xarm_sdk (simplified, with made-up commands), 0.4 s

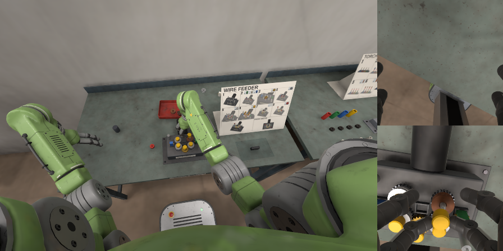R 490 -63 126, 0 0 -100, 16 -99 0, 46, tips 18 -31 147, 18 31 147, -18 16 145, -18 -16 145. L 419 423 205, 0 0 -100, 49 -87 0, 126, tips 18 74 147, 18 -74 147, -18 -74 147, -18 74 147. Base. Head -8 58. Camera 101 -9 825, 52 -8 -85, -14 -99 0
right.set_servo_cartesian([490.0, -63.1, 126.4, 180.0, -0.2, 9.1])
right.set_gripper_position(312)
right.move_thumb(18.3, -31.2, 146.7)
right.move_index(18.4, 31.1, 146.7)
right.move_middle(-18.4, 16.4, 145.5)
right.move_ring(-18.4, -15.6, 145.1)
left.set_servo_cartesian([418.8, 423.1, 205.1, 180.0, 0.0, 29.2])
left.set_gripper_position(850)
left.move_thumb(18.4, 74.0, 146.6)
left.move_index(18.4, -74.1, 146.5)
left.move_middle(-18.4, -74.1, 146.5)
left.move_ring(-18.4, 74.1, 146.5)
base.move(0.0, 0.0, 0.0)
head.move(-8.1, 58.0)

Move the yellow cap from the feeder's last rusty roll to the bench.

right.set_servo_cartesian([474.5, -18.6, 142.0, 179.9, 0.2, 10.2])
right.move_thumb(18.3, -31.5, 147.0)
right.move_index(18.4, 31.0, 146.9)
right.move_middle(-18.4, -2.3, 137.5)
right.move_ring(-18.4, 3.0, 137.0)
left.set_servo_cartesian([418.9, 423.2, 205.0, 180.0, 0.0, 29.2])
base.move(-0.2, -0.1, 0.0)
head.move(-8.2, 57.8)
